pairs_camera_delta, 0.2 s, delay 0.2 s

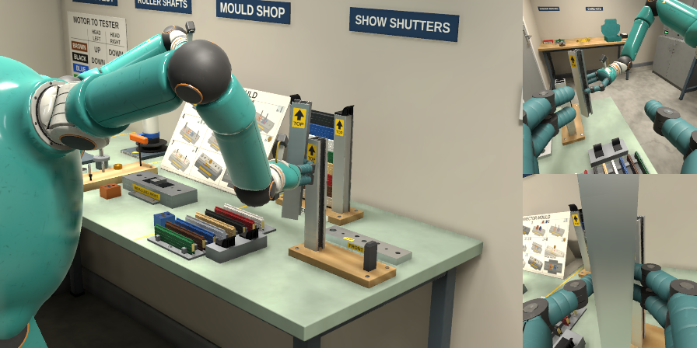R 67 -15 1537, 34 -16 93, 93 18 -31, 21, tips 0 -19 144, 12 19 147, -12 20 146. L -129 -234 1705, 39 46 -80, -92 16 -35, 70, tips 0 44 146, 12 -43 147, -12 -43 147. Base. Camera 652, 0 -96 -29

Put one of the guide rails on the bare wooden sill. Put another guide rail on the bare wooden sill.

R: position x=+81 y=+19 z=-37 rotation rx=-3.4 ry=+15.2 rz=+3.4 grip=-15 thumb thumb_x=+0 thumb_y=+29 thumb_z=-15 index index_x=+0 index_y=-25 index_z=-11 middle middle_x=+0 middle_y=-24 middle_z=-10 | L: position x=+0 y=+0 z=+0 grip=+1 thumb thumb_x=+0 thumb_y=+1 thumb_z=+0 index index_x=+0 index_y=-1 index_z=+0 middle middle_x=+0 middle_y=-1 middle_z=+0 | base forward=+0 left=+0 turn_left=+0.0
